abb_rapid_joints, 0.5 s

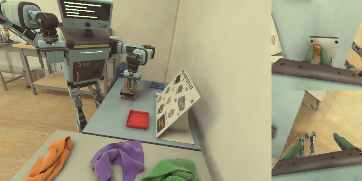R joints 11 135 35 115 133 -81 42, 407 -288 293, 0 0 -100, 0 -100 0, 110. L joints 119 34 -89 100 91 -91 12, 511 142 101, 0 0 -100, -82 -58 0, 24. Torso joints 388. Base. Camera 1234 -396 531, -70 56 -45, 60 80 7
T_ROB_R: MoveAbsJ [11.2,134.8,34.6,114.6,132.7,-81.2,41.8], vmax, fine, tool0;
T_ROB_R: g_MoveTo 110.0;
T_ROB_L: MoveAbsJ [118.8,33.8,-88.8,100.3,90.8,-91.1,11.6], vmax, fine, tool0;
T_ROB_L: g_MoveTo 24.4;
Set_torso [388.1];
Set_base [0.0,0.0,0.0];

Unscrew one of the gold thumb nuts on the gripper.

T_ROB_R: MoveAbsJ [11.1,134.8,34.6,114.6,132.7,-81.2,41.8], vmax, fine, tool0;
T_ROB_L: MoveAbsJ [119.0,33.7,-89.2,100.3,90.7,-91.0,76.6], vmax, fine, tool0;
T_ROB_L: g_MoveTo 14.3;
Set_base [0.1,0.0,0.0];
